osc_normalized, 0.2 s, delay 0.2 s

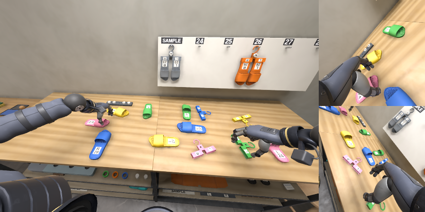R 462 -231 129, 1 2 -100, 65 76 2, 60, tips 15 9 124, 24 84 125, 6 84 125, -10 40 66, -21 39 59. L 442 467 81, -2 8 -100, -100 -8 1, 63, tips 15 -8 125, 24 -86 126, 6 -86 125, -10 -41 66, -21 -39 60. Base. Head 19 40. Camera 131 28 542, 73 25 -64, 32 -95 0

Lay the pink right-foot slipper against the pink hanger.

[0.000, 0.000, 0.000, 0.000, 0.000, 0.000, -0.26, 0.000, 0.000, 0.000, 0.000, 0.000, 0.000, 0.000, 0.000, 0.000, 0.000, 0.000, 0.000, 0.000, 0.000, 0.000, -0.018, 0.240, -0.039, 0.007, -0.004, 0.080, -0.30, 0.000, 0.000, 0.000, 0.000, 0.000, 0.000, 0.000, 0.000, 0.000, 0.000, 0.000, 0.000, 0.000, 0.000, 0.000, 0.000, 0.000, 0.000, 0.000, 0.000]
